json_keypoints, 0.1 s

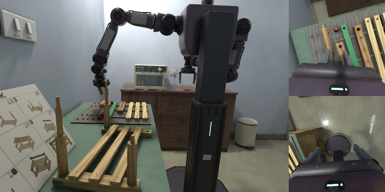R 375 -13 209, 0 0 -100, 0 -100 0, 110. L 234 652 122, 38 -14 -92, -37 -93 -1, 41. Base. Camera -996 406 367, 98 -4 -21, -4 -100 3
{"right": {"points": [375.7, -13.2, 329.2, 375.5, 51.7, 209.1, 375.5, -78.3, 209.3]}, "left": {"points": [188.4, 669.2, 231.6, 222.4, 624.3, 121.4, 244.9, 680.5, 122.1]}, "base": [0.0, 0.0, 0.000]}

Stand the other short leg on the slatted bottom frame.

{"right": {"points": [375.4, -13.4, 329.2, 375.3, 51.5, 209.2, 375.3, -78.5, 209.3]}, "left": {"points": [221.8, 687.9, 217.0, 265.1, 639.2, 111.8, 286.9, 695.7, 112.1]}, "base": [0.1, 0.0, 0.000]}
